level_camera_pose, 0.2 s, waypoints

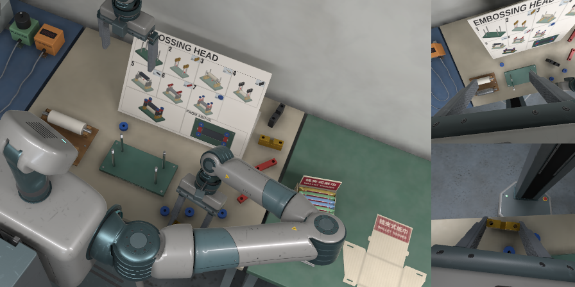R 74 1592 621, -27 87 -42, -84 0 54, 76. L -101 1265 979, 0 100 0, 88 0 -47, 128. Base. Camera 1617, 9 86 49, 99 -10 0
R518898405473587458416500554076 L475816495500600500588500453128 B500500500

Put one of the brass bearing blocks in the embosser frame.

R518894407471586459418500558065
